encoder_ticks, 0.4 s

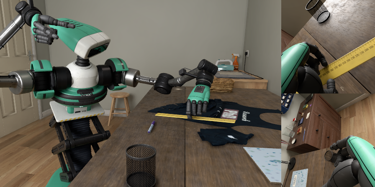R joints 114 59 -30 123 -104 96 -42, 512 -181 1169, 60 76 -27, 67 -65 -36, 72, tips 15 -12 123, 16 105 124, 6 43 75, -10 40 67, -22 39 59. L joints 99 36 -45 57 89 -90 -47, 698 242 842, -3 -2 -100, -44 90 0, 17, tips 18 -24 107, 17 -68 108, 6 -45 63, -10 -42 56, -22 -42 51. Torso joints 75. Camera 1253 -369 1114, -82 54 -21, 55 83 0
3340,2724,1708,3445,867,3144,1574,72,15,-12,123,16,105,124,6,43,75,-10,40,67,-22,39,59,3169,2456,1533,2697,3058,1023,1515,17,18,-24,107,17,-68,108,6,-45,63,-10,-42,56,-22,-42,51,75

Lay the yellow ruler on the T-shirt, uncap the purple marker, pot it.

3341,2724,1708,3445,867,3145,1575,71,15,-12,123,16,106,124,6,43,75,-10,39,66,-21,39,59,3124,2605,1566,2723,3108,994,1451,3,18,-34,103,19,-57,103,6,-45,63,-11,-42,56,-21,-41,51,75
